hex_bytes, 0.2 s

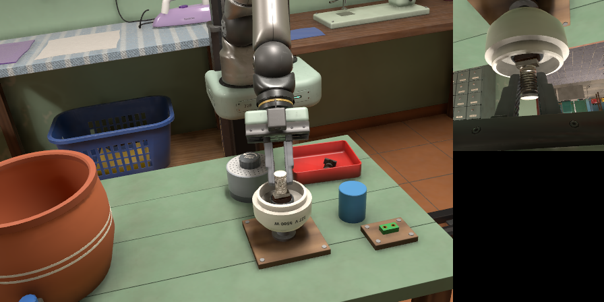R 50 422 675, -4 70 -71, 100 0 -6, 19. Camera 551, -5 47 88, 99 10 0

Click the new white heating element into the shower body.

80E80080E800800800FCF
